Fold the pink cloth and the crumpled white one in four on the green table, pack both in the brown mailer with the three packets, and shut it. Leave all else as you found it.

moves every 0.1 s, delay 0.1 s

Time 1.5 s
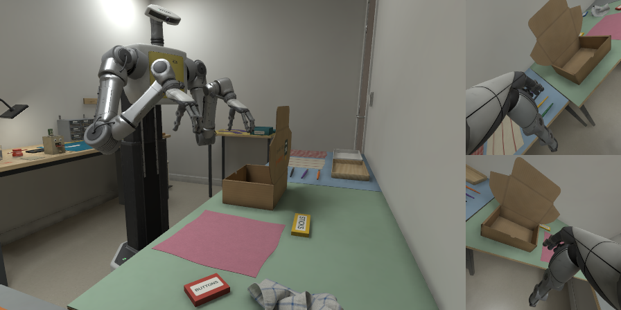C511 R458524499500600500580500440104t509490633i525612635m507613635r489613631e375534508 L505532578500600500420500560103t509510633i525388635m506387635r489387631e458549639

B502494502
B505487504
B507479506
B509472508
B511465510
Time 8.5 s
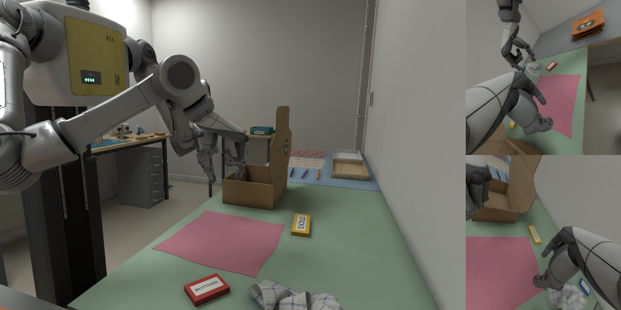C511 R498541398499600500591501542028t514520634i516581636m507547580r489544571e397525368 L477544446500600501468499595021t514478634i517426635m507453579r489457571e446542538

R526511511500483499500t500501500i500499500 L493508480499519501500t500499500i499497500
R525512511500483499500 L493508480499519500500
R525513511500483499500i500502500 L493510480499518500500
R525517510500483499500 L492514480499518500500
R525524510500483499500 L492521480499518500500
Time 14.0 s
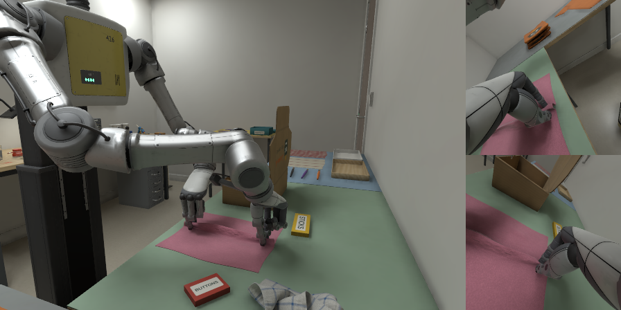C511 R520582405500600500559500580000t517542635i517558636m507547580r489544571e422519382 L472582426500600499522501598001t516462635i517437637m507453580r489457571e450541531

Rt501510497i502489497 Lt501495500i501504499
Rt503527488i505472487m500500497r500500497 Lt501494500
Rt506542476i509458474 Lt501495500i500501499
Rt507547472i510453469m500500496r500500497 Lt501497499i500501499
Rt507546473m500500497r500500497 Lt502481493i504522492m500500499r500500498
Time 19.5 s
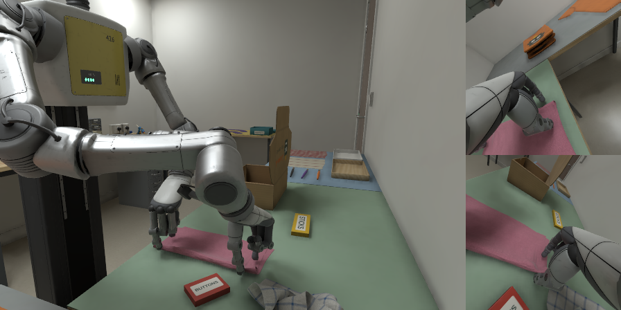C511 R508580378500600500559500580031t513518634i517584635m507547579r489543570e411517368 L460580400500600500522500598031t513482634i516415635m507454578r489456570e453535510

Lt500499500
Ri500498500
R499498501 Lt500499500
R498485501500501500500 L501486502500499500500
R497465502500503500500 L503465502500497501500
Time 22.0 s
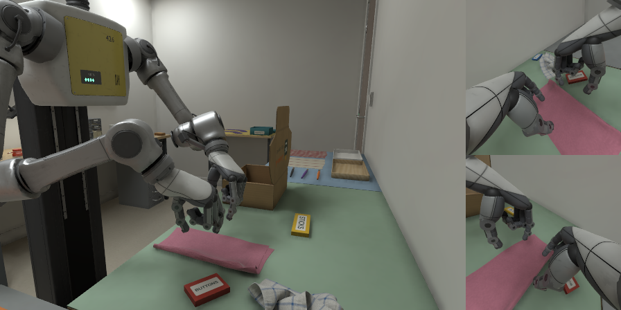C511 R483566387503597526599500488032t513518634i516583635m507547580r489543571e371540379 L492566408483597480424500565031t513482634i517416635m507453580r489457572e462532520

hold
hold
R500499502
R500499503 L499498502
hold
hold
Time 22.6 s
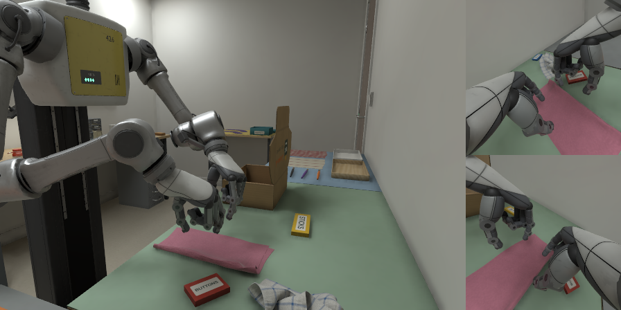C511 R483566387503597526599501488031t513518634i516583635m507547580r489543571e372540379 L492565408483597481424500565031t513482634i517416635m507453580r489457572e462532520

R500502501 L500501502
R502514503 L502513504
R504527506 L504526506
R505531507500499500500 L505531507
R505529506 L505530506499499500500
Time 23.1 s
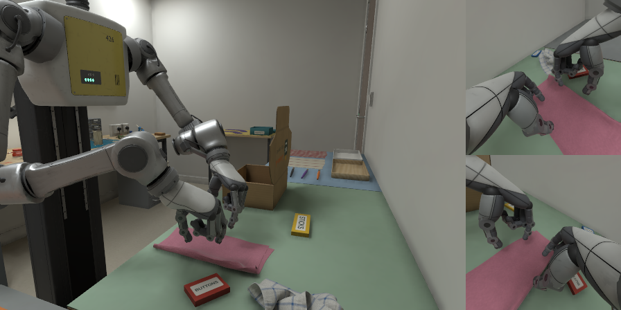C511 R485575388502596526599501488031t513518634i516584635m507547580r489543571e372541381 L493573409483597481425499566031t513482634i517416635m507453580r489457572e460533521

R503522504 L503523504
R500514502499500499500 L500514502
L499505501500500499500
R498503501t500504500i500496500
Rt500510499i501489499m500500497r500501498
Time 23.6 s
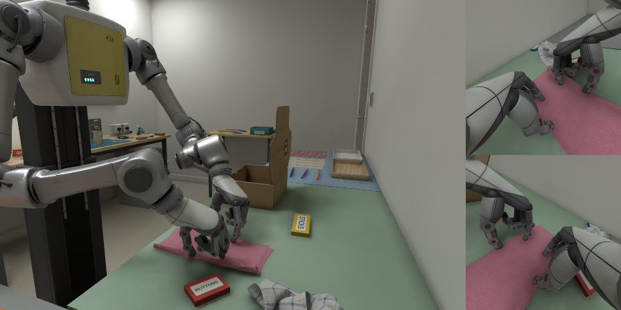C511 R486582389503597525599500489031t513518634i516584635m507547580r489543571e373543384 L495582411483597480424500565030t513482634i517416635m507453580r489457572e457535522

Rt501516498i502483498r500500497
Rt501516498m500500496r500500497 Lt500501500
Rt502527493i502478493m500500497r500500497 Lt501497500i500504500
R500503500t504538485i505468485m500500497r500500497 Lt501496500i500505500
Rt504536484i505469484m500500497r500500497
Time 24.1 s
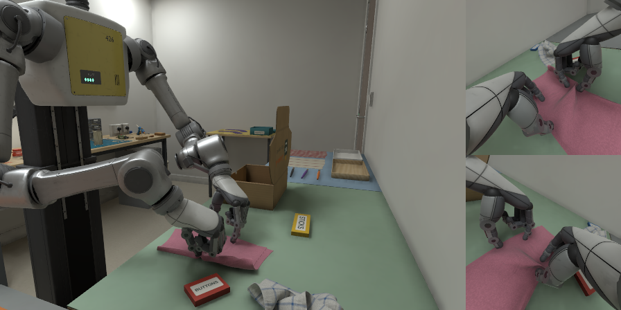C511 R486583389502597525599501489000t517539630i518559630m507547575r489544567e373543384 L495582410483597480424500565029t513482634i517418636m507453580r489457572e457535522

R499499501t503528487i505475488m500500497r500501497 Lt501496500i500505500
Rt503529487i505474487m500500497r500501497 Lt501496500i500505500
Rt503529486i505473486m500500497r500501497 Li500505500
Rt503530484m500500497r500501497 Lt501496500i500505500
Rt503530484m500501497 Lt501495500i500505500
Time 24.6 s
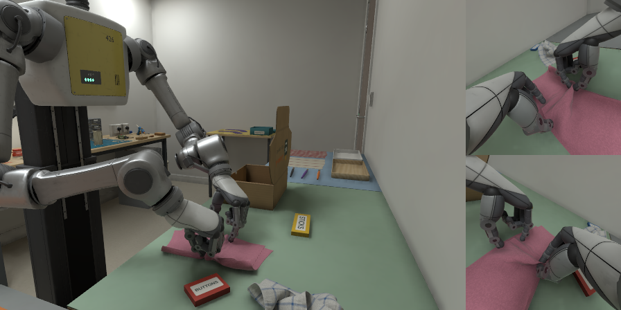C511 R486583389503597525599500489000t517541631i518557631m507547571r489545562e372543385 L495582410483597480424500565023t514478634i517425636m507453580r489457572e457535522

Rt503530484i505474485r500501499 Li500506500
Rt503530483m500501499r500501499 Lt501495500i500506500
Rt503531483i505473484 Lt501495500i500506500
Rt503531483i505472483 Lt501495500i500506500
Rt504531483i506471483 Lt501494500i500507500
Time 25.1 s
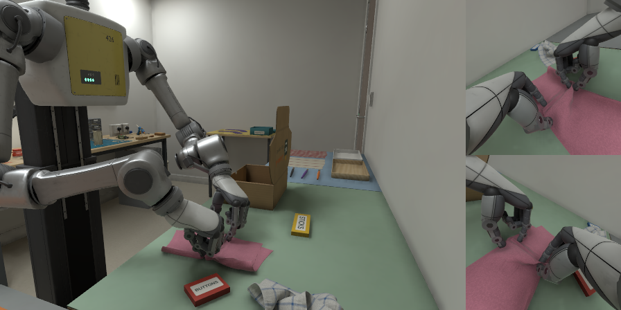C511 R486583389503597525599500489000t517542631i519558632m507548568r489546560e372543385 L495582410483597480424500565014t515474634i517433636m507453580r489457572e457535522

Rt504532482i506470482 Lt501494500i501507500
Rt504533482i506468482 Lt501494500i501507500
Rt504534482i507468481 Lt501494500i501508499
Rt504534481i507467480 Lt501494500i501508499
Rt504536480i507466479 Lt501494500i501507498
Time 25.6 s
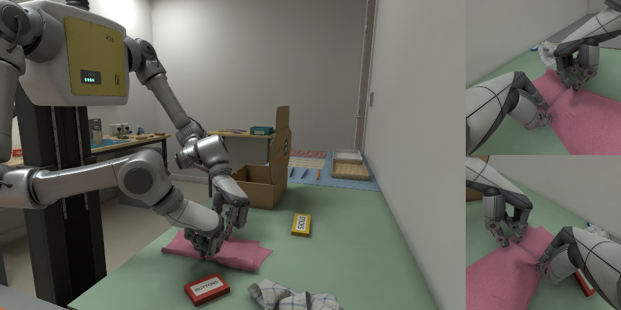C511 R486583389503597525599500489000t517542632i518558632m507548568r489546560e372543385 L495582410483597480424500565003t516467635i518442636m507453580r489457572e457535522

Rt504536480 Lt501493499i501506498
Rt504536480 Lt501492499
Rt504537480 Lt502486496i502512495m500500499r500500499
Rt504537480i507465479 Lt503470488i505527486m500500497r500500497
Rt504537480 Lt506456477i509540473m500500496
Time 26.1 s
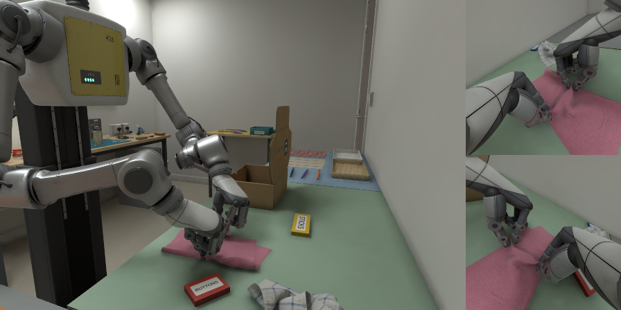C511 R486583389503597525599500489000t517543632i518558633m507548568r489546560e373543385 L495582410483597480424500565000t516464635i519448634m507453580r489457571e457535522

Rt505537479 Lt507453474i510542469r500500497
Rt505538479i508464478 Lt507454474m500500497r500500497
Rt505538479 Lt507454475i510543469m500500497r500500497
Rt505538478i508464477 Lt506455475m500500497r500500497
Rt505539478i508464477 Lt506455475m500500497r500499497
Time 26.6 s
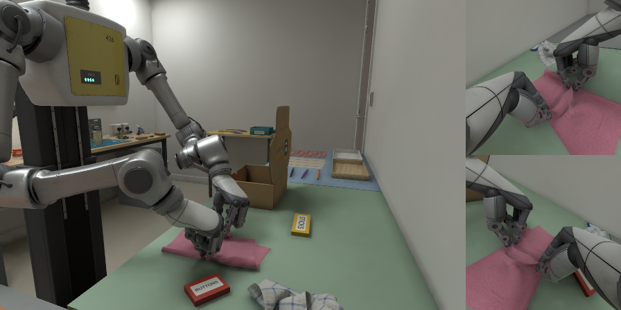C511 R486583389503597525599500489000t517542633i518557633m507548568r489546560e373543385 L495582410483597480424500565000t516462634i518447635m507453574r489457566e457535522

Rt505539478 Lt506455475m500500497r500499497
Rt505539478 Lt506455475m500500497r500499497
Rt505539478 Lt506455475m500500497
Rt505539478 Lt506455475m500499497r500499498
Rt505539478 Lt506455475
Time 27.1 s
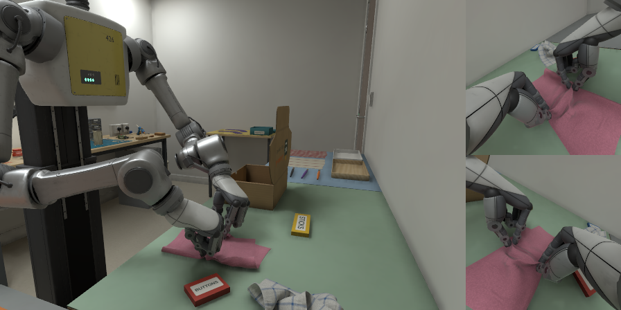C511 R486583389503597525599500489000t517542633i518557633m507548568r489546560e373543385 L495582410483597480424500565000t516462634i519447635m507453570r489456562e457535522

Rt505539478 Lt506455475r500498499
Rt505539478 Lt506455475m500499499
Rt505539478 Lt506455475
Rt505539478 Lt506455475
Rt505539478 Lt506455475
Rt505539478 Lt506455475
R497502501t505539478 Lt506455475
Rt505539478 L499501502t506455475
Rt505539478 Lt506455475
Rt505539478 Lt506455475
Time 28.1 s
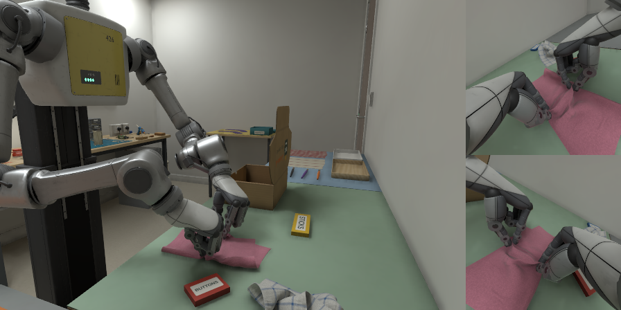C511 R486583389503597525599500489000t517542633i518557633m507548568r489546560e372543385 L495582411483597480424500565000t516462634i519447635m507451568r489453561e457535522

Rt505539478 Lt506455475
Rt505539478 Lt506455475
Rt505539478 Lt506455475
Rt505539478 L499500501t506455475
R498490501t505539478 L499488501t506455475
R498472501t505539478 L500470501t506455475e512492502
R499457500t505539478i508463477 L500457501t506455475e517489501
R499453501t505539478 L499453501t506455475e516488499
R500453501t505539478 L499454501t506455475e515488497
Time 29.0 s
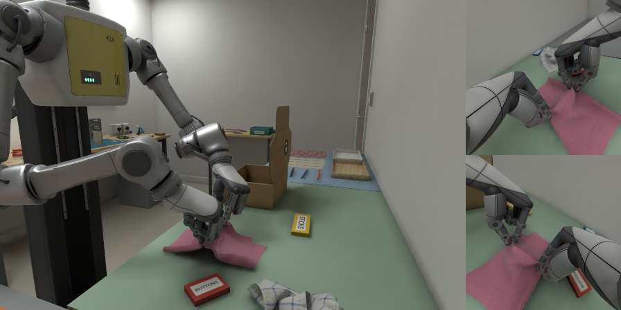C511 R486572389503597525599500489000t517542633i518557634m507548568r489546560e373542382 L495571410484597480424500565000t516462634i519447635m507451568r489453561e461533523

R500453500t505540477i508463476 L499454501t506455475e515487495
R495456499t505540477 L495457499t506455475e513488492
R488459496t505540477 L488460496t506455475e509490489
R477471491500499500500t505540477 L476471491500499500500t506455475e505493486
R466485486500498500500t505540477 L465485486t506455475e508491487
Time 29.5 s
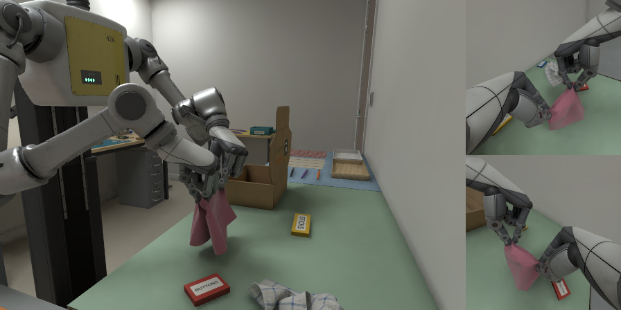C511 R483549388503597525599500488000t517542633i518557634m507548568r489546560e377537375 L492548410483597480424500565000t516462634i519447635m507451568r489453561e467527520

R459496483t505540477 L459495484500499500500t506455475e511487487
R459499483501498501500t505540477e463497493 L458499484t506455475e501494483
R459499483t505540477 L458500484500499501500t506455475e489503478
R459500483500498501500t505540477 L458500484500498501500t506455475e483506476
R459500483t505540477 L458500484t506455475e482506476
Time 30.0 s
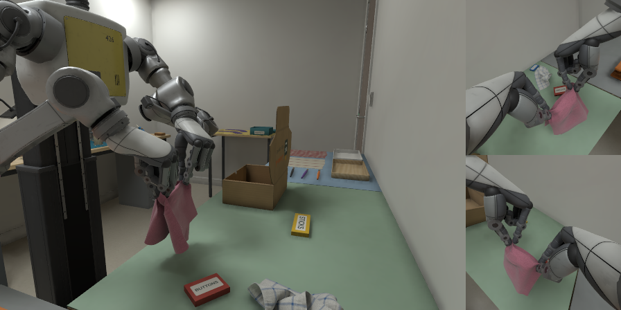C511 R463545379502597526600500491000t517542633i518557634m507548568r489546560e358535370 L471544401484597480422500563000t516462634i519447635m507451568r489453561e467525511

R459499483500499500500t505540477 L458500484500499500500t506455475e481505475
R460499484500498500500t505540477 L458499484500499500500t506455475
R460499484t505540477 L458499484500499500500t506455475e482501475
R461504484500499501500t505540477 L460503485500499500500t506455475e493493477
R465509486500498501500t505540477 L464509486500499500500t506455475e503486479
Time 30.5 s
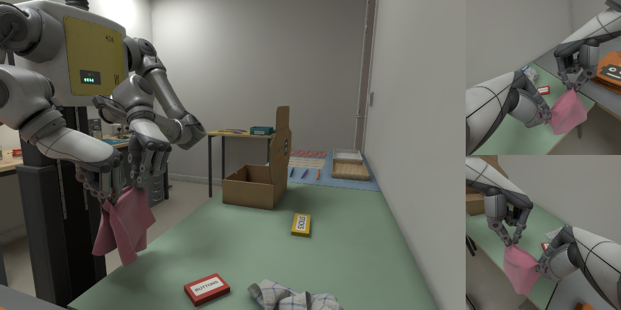C511 R440545369502597525600500494000t517542633i518557634m507548568r489546560e334530368 L448544391484597479421500561000t516462634i519447635m507451568r489453561e457527497

R484517487t505540477 L483516488t506455475e514481486
R511525489500500500500t505540477 L511524490t506455475e519483496
R528529490t505540477 L529529490t506455475e514490503
R532529490t505540477 L534530491t506455475e507497504
R530530490t505540477 L531530491t506455475e502500503
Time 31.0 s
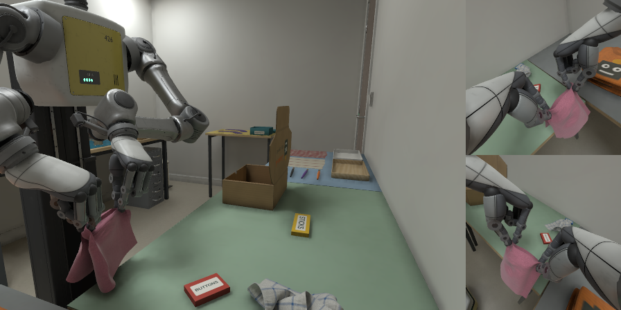C511 R438556362501597526600500496000t517542633i518557634m507548568r489546560e331530370 L445555383485597480420500560000t516462634i519447635m507451568r489453561e463520492

R528530490t505540477 L529531491t506455475
R529529491t505540477 L530530491t506455475
R531529490t505540477 L532529491t506455475e502495495
R534526489t505540477 L534527490t506455475e508486490
R536523489t505540477 L536524489t506455475i510544469e511479485
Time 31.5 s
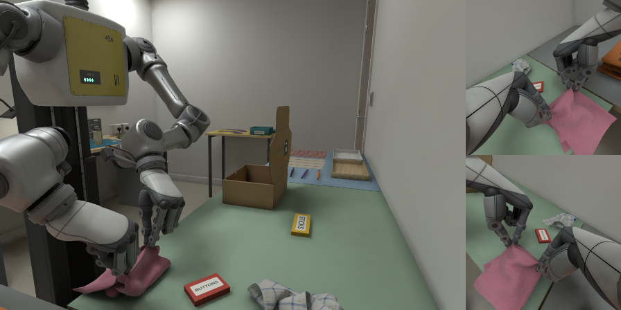C511 R454573355500596526600501496000t517542633i518557634m507548568r489546560e347534370 L461572377484597480420499560000t516462634i519447635m507451568r489453561e463519491

R526515492t505540477 L528515492t506455475e508482487
R511505497t505540477 L514504497t506455475e504491493
Rt505540477 Lt506455475e501498498
Rt505540477 Lt506455475
Rt505540477 Lt506455475
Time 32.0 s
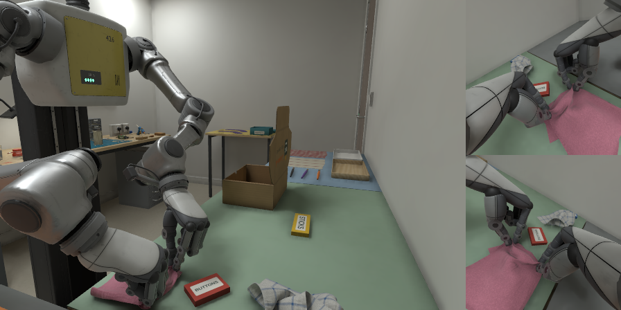C511 R465581352501597526600501496000t517542633i518557634m507548568r489546560e358535369 L473580373484597480420500560000t516462634i519447635m507451568r489453561e467512487

Rt505540477 Lt506455475
R501500500t505540477 L500500501t506455475
Rt505540477 L500500501t506455475
Rt505540477 L500500501t506455475
R499499501t505540477 Lt506455475
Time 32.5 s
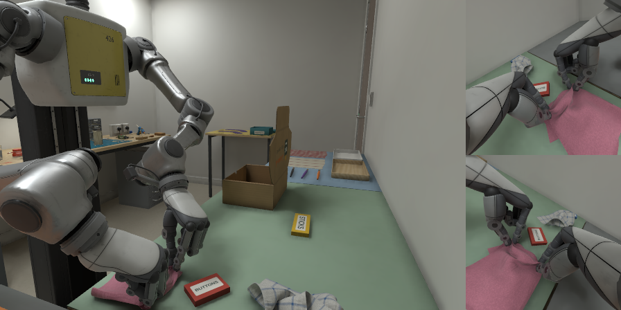C511 R465581352501597526600500495000t517542633i518557634m507548568r489546560e358535369 L473580373485597479420500560000t516462634i519447635m507451568r489453561e467513487

Rt505540477 L500499502500499500500t506455475
Rt505540477 Lt506455475
R498496501t505540477 L498496502t506455475
R490484504t505540477 L490484505t506455475
R482472507t505540477 L482472508t506455475e510494506
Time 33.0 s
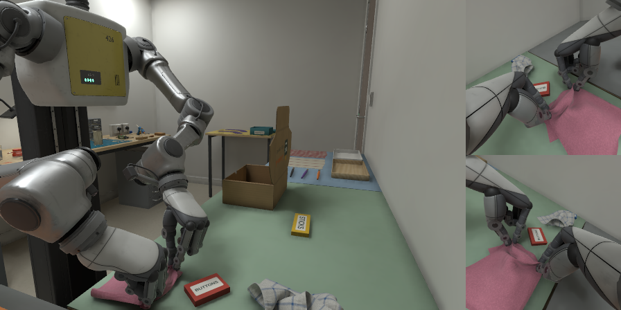C511 R465579352501597526600500495000t517542633i518557634m507548568r489546560e358535369 L472579374485597479419500559000t516462634i519447635m507451568r489453561e467513487

R478468509t505540477 L478468509t506455475e511492505
R477468509t505540477 L478469510t506455475e508493503
R476470510t505540477 L477470510t506455475e506495502
R475471510t505540477 L476472510t506455475e504495501
R474472510t505540477 L474473510t506455475e503496499
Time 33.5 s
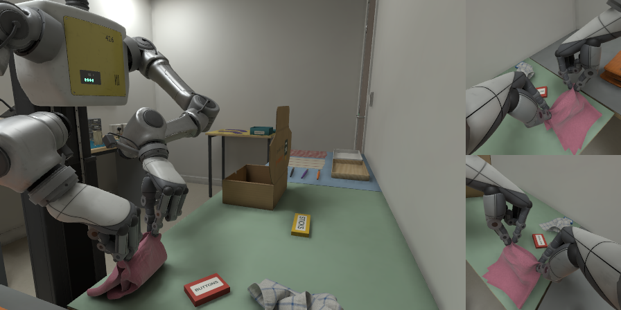C511 R454565356501597525600500495000t517542633i518557634m507548568r489546560e346533368 L462564378485597479419500559000t516462634i519447635m507451568r489453561e471510490

R473472511t505540477 L473473510t506455475e502496498
R472474511t505540477 L472474511t506455475e500497497
R472475511t505540477 L471475511t506455475e498498495
R470477512t505540477 L470478512t506455475e497499494
R472480511t505540477 L472481511t506455475
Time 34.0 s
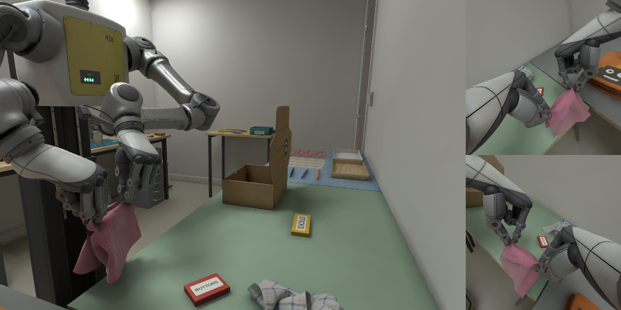C511 R438549361502597525600500495000t517542633i518557634m507548568r489546560e332529367 L445548384485597479419500559000t516462634i519447635m507451568r489453561e472509490

R483488507t505540477 L483489507t506455475
Rt505540477e499500501 Lt506455475
R500499501t505540477 Lt506455475
Rt505540477 Lt506455475
Rt505540477 Lt506455475
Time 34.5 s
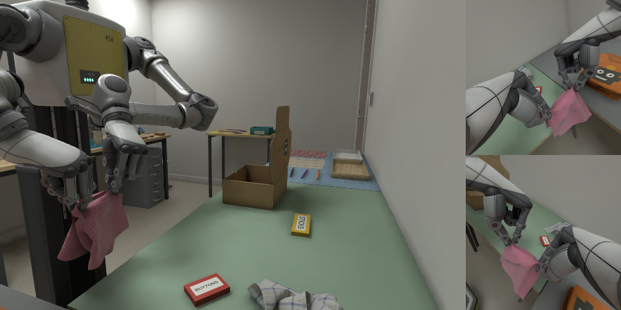C511 R432545364501597526600500495000t517542633i518557634m507548568r489546560e326527369 L440545386485597479419500559000t516462634i519447635m507451568r489453561e471509488

Rt505540477 Lt506455475
R498498502t505540477 L498498502t506455475
R498498502t505540477 L498498502t506455475
Rt505540477 Lt506455475
R499499501t505540477 L499499502t506455475
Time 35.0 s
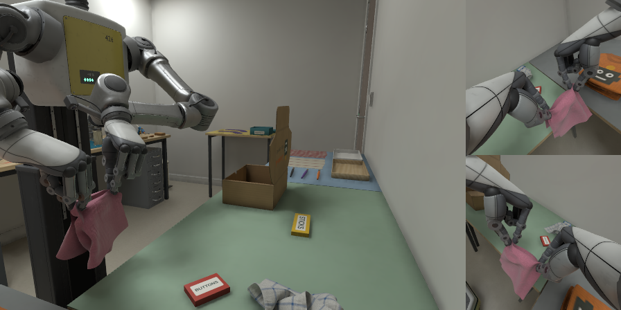C511 R432545364501597526600500495000t517542633i518557634m507548568r489546560e326527369 L439544386485597479420500559000t516462634i519447635m507451568r489453561e471509488

Rt505540477 Lt506455475
Rt505540477 Lt506455475
Rt505540477 Lt506455475
Rt505540477 Lt506455475
Rt505540477 Lt506455475
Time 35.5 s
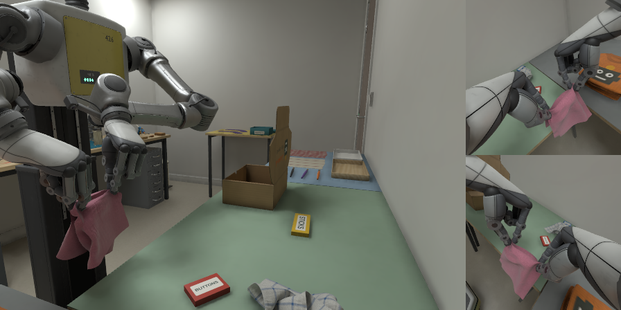C511 R431545364501597526600500495000t517542633i518557634m507548568r489546560e326527369 L439544386485597479420500559000t516462634i519447635m507451568r489453561e471509488

Rt505540477 Lt506455475
Rt505540477 Lt506455475
Rt505540477 Lt506455475
Rt505540477 Lt506455475
Rt505540477 Lt506455475
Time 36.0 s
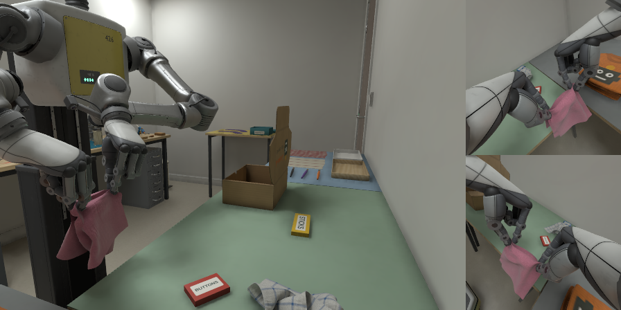C511 R431545364501597526600500495000t517542633i518557634m507548568r489546560e326527369 L439544386485597479420500559000t516462634i519447635m507451568r489453561e471509488

Rt505540477 Lt506455475
R498503502t505540477 L498503502t506455475
R495515503t505540477 L495515503t506455475
R496525502t505540477 L497526502t506455475
R508527498t505540477 L508527498t506455475e498506505
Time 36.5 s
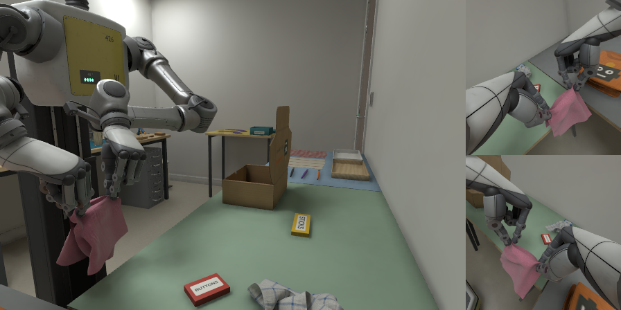C511 R430550364501597526600500495000t517542633i518557634m507548568r489546560e324527370 L438549386485597479420500559000t516462634i519447635m507451568r489453561e470511489

R519525494t505540477 L519525494t506455475e502501505
R525524492t505540477 L526524492t506455475e502501504
R526522491t505540477 L527523492t506455475e501501503
R525521491t505540477 L526521492t506455475e501500501
R524520492t505540477 L526520492t506455475
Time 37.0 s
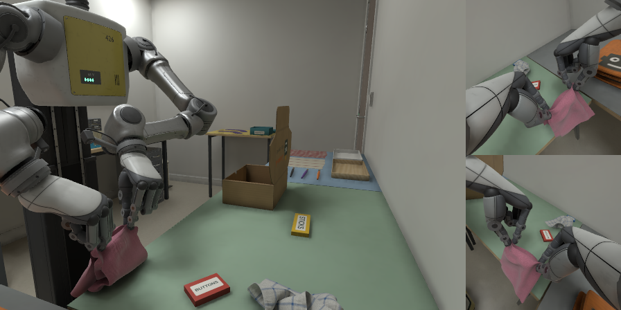C511 R442564360500597526600501496000t517542633i518557634m507548568r489546560e333532372 L449563382484597480420499559000t516462634i519447635m507451568r489453561e469513491

R525520492t505540477 L527520492t506455475
R527520491t505540477 L527519491t506455475
R528518490t505540477 L528518491t506455475e498498495
R528516490t505540477 L529517491t506455475e498496493
R528515490t505540477 L530515490t506455475i510544469e497495491
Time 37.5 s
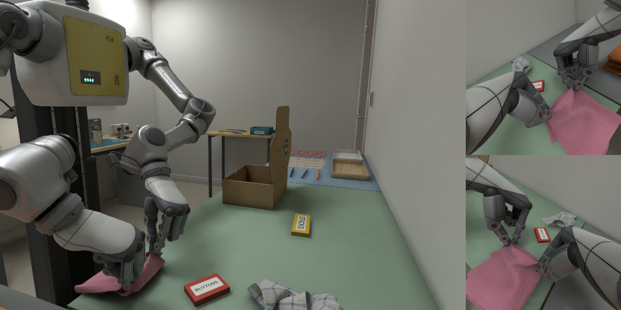C511 R457576355501596526600501496000t517542633i518557634m507548568r489546560e348535371 L464575377484597480420499559000t516462634i519447635m507451568r489453561e468513490

R525513492t505540477 L527512492t506455475e499492489
R514506496t505540477 L516506496t506455475e501493493
Rt505540477 Lt506455475
Rt505540477 Lt506455475
Rt505540477 Lt506455475
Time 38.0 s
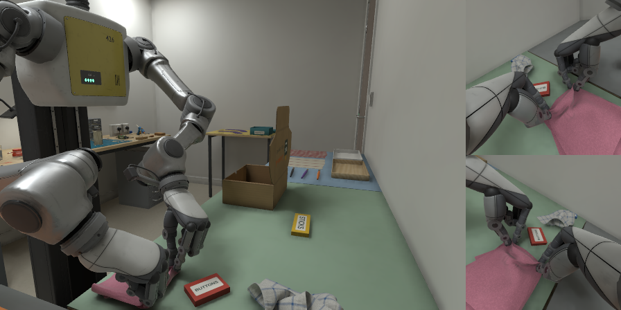C511 R465580351501597526600500495000t517542633i518557634m507548568r489546560e358535370 L473580373484597479420500559000t516462634i519447635m507451568r489453561e468510486

Rt505540477 Lt506455475
Rt505540477 Lt506455475
R501500500t505540477 L501500501t506455475
Rt505540477 Lt506455475
Rt505540477 L500499501t506455475
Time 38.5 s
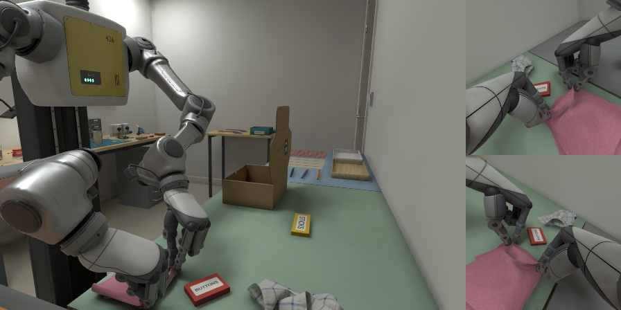C511 R466581351501597526600500495000t517542633i518557634m507548568r489546560e358535370 L473580373485597479420500559000t516462634i519447635m507451568r489453561e468510486

Rt505540477 Lt506455475
Rt505540477 Lt506455475
R500499501t505540477 Lt506455475
R502499500t505540477 L503499500t506455475
R504499499t505540477 L507500498t506455475e501492494
R506500499t505540477 L510500497t506455475e503489492
R506501499t505540477 L511499497t506455475e502490492
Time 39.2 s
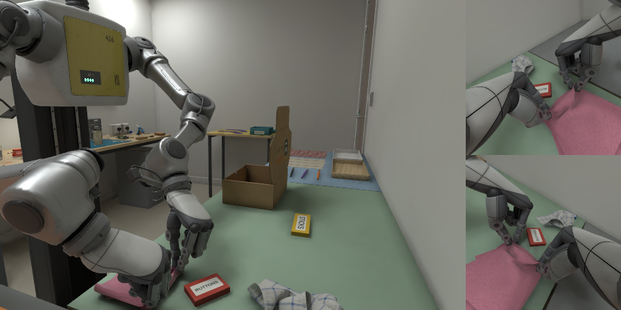C511 R467581351501597526600500495000t517542633i518557634m507548568r489546560e360535369 L475580372485597479420500559000t516462634i519447635m507451568r489453561e469509485

R504500500t505540477 L508499499t506455475e501493495
Rt505540477 Lt506455475
Rt505540477 Lt506455475
Rt505540477 Lt506455475
Rt505540477 Lt506455475
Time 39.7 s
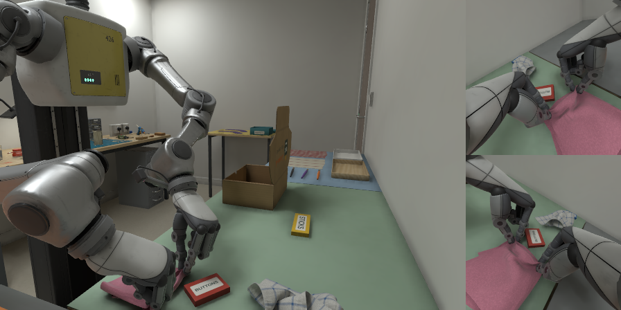C511 R469581350501597526600500495000t517542633i518557634m507548568r489546560e362535369 L478580371485597479420500559000t516462634i519447635m507451568r489453561e470506483

Rt505540477 Lt506455475
Rt505540477 Lt506457478i510542471
Rt505540477 Lt503472488i505525485m500501504r500501503
Rt505540477 Lt499497498i499495499m500502508r500501506
Rt505540477 Lt498512500i498478501m500501507r500503510
Rt505540477 Lt498515500i498476500m500501508
Rt505540477 Lt497515500i498479500m500501504
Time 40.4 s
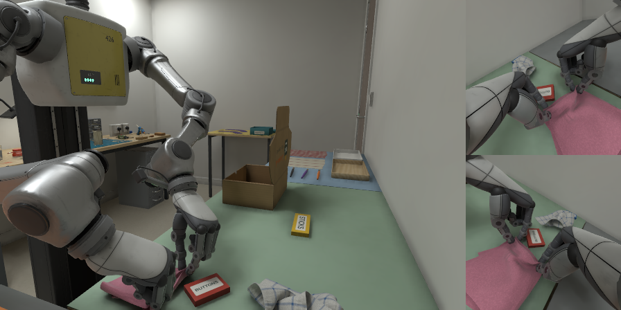C511 R469581350501597526600500495000t517542633i518557634m507548568r489546560e362535369 L478580371485597479420500559006t516466634i517435635m507453575r489456568e470506483

Rt505540477 Lt499506500i499493500m500501504
Rt505540477 Lt500501500i500501500m500499502
Rt505540477 Lt500499500
Rt505540477 Li500502500
Rt505540477 L499498501
Rt505540477 L498494502
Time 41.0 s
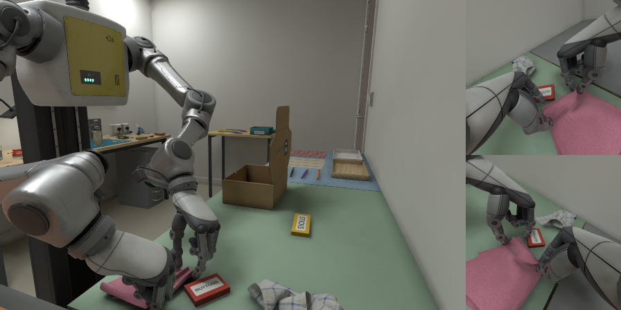C511 R469581350501597526600500495000t517542633i518557634m507548568r489546560e362535369 L478580372485597479419500559021t514475634i516423635m507453580r489457571e470506483

Rt505540477 L497490502
Rt505540477 L497488502
Rt505540477 L498488502
Rt505540477 L498488502
Rt505540477 L498490502
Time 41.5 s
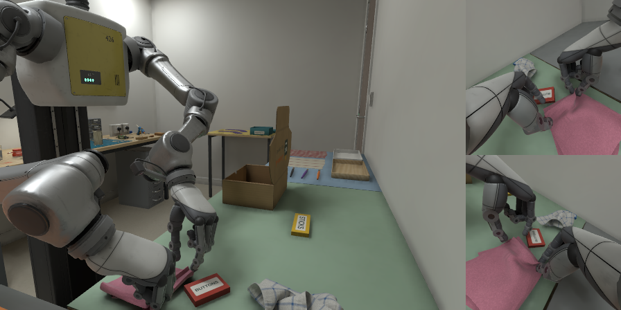C511 R469581350501597526600500495000t517542633i518557634m507548568r489546560e362535369 L477576372485597479419500559021t514475634i516423635m507453580r489457571e472504484

Rt505540477 L498494502
Rt505540477 L499497501
Rt505540477
Rt505540477
Rt505540477
Rt505540477
Rt505540477
Rt505540477 L499498502
Rt505540477
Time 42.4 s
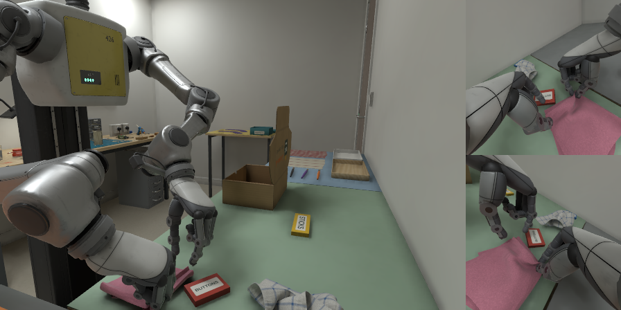C511 R469581350501597526600500495000t517542633i518557634m507548568r489546560e362535369 L477573372485597479419500559021t514475634i516423635m507453580r489457571e473503485

Rt505540477 L499499501
Rt505540477
Rt505540477 Lt500501500
Rt505540477 L498500501t500497500i500504500
Rt505540477 L497502501t501494500i500507500
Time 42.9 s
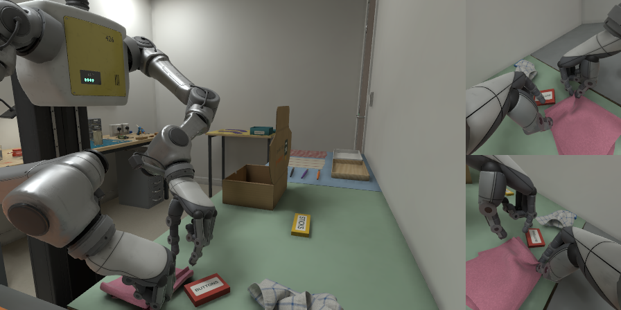C511 R469581350501597526600500495000t517542633i518557634m507548568r489546560e362535369 L477573372485597479419500559021t514475634i516424635m507453580r489457571e473503485

Rt505540477 L498504501t501490500i500510500
Rt505540477 L498504500t500499500i500502500
Rt505540477 L499503501t501487497i502514496m500500498r500500499
Rt505540477 L499503502t500501500i500502500m499500500r500500501
Rt505540477 L500504502t500499501i500502501e498499497
